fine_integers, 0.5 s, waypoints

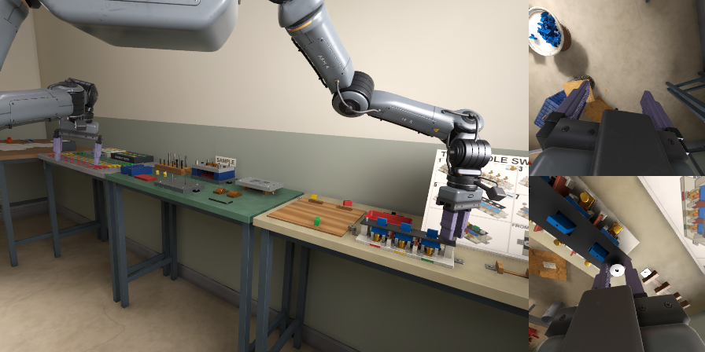R 79 -728 67, 1 0 -100, 32 -95 1, 29. L 314 358 177, 10 20 -97, 38 -91 -15, 94. Base. Camera -573 -210 334, 98 -4 -21, -3 -100 5
7873,-72831,6650,30971,5023,131,2895,31411,35765,17717,-28975,-5617,-2093,9400,0,0,0

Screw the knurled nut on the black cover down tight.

7898,-72808,6648,28602,12947,146,2895,31425,35795,17643,-28976,-5618,-2090,9400,-24,25,-3
